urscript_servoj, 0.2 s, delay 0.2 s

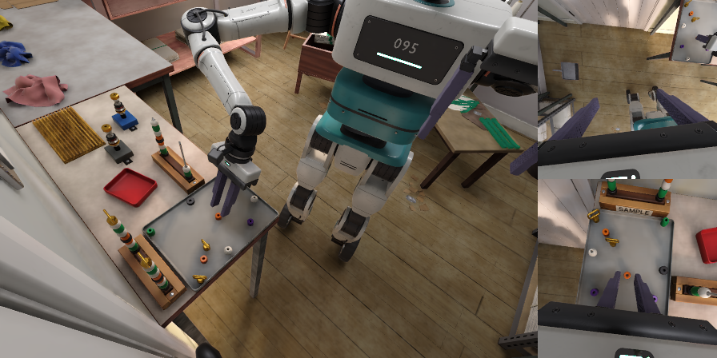R joints 77 50 -94 108 -124 75 80, 518 -245 52, 36 -9 -93, -26 -97 0, 31. L joints 131 38 -94 100 126 -104 66, 380 159 393, 0 0 -100, 0 -100 0, 128. Torso joints 393. Base. Camera 802 9 667, -56 -25 -79, -49 87 8
servoj([1.3526, 0.8720, -1.6399, 1.8908, -2.1621, 1.3036, 1.3887]) # right
rq_move(194) # right
servoj([2.2862, 0.6547, -1.6469, 1.7370, 2.1995, -1.8231, 1.1437]) # left
rq_move(0) # left
set_torso([0.393])
set_base([0.000, 0.000, 0.0000])

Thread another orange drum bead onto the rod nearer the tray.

servoj([1.3005, 0.8423, -1.6543, 1.8068, -2.2030, 1.2378, 1.3695]) # right
